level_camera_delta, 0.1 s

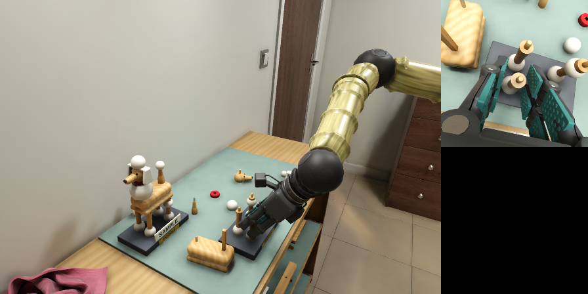R 88 471 579, -49 82 30, 52 -1 86, 29. Camera 549, 1 42 91, 100 -2 0

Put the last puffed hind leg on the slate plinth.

R501493500500500500501
